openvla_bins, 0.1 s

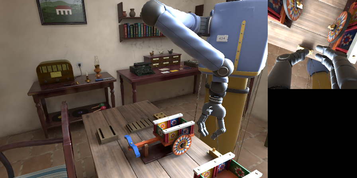R 400 240 840, -7 97 22, -65 -21 73, 20, tips 0 -22 177, 15 21 179, -15 20 178. Base. Camera 676, -4 -94 -34

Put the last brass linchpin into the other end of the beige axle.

131 128 129 129 113 124 34 128 128 128 128 128 128 128 128 128 128 128 128
